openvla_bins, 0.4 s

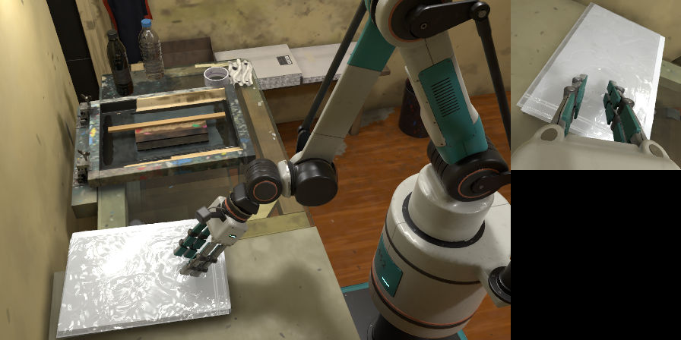R -143 196 1064, -63 69 36, -36 -67 66, 41. Camera 960, 0 -71 -71

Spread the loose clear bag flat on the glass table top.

129 133 134 128 128 128 86
